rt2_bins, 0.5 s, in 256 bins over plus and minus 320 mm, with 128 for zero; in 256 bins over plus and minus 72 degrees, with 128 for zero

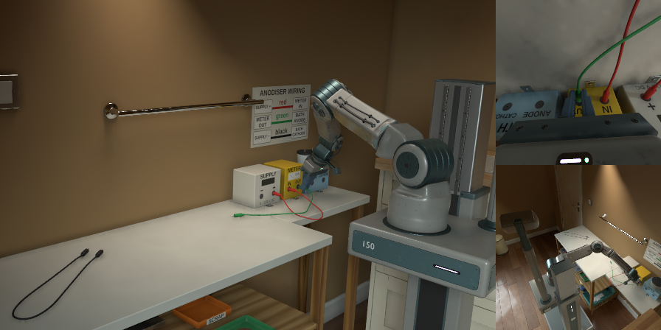R -303 -618 808, -1 -47 -88, 100 -2 -1, 11. Base. Camera 1317 569 1341, -72 -66 -22, -68 73 3

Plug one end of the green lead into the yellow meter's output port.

0 129 121 128 128 128 128 255 128 128 128
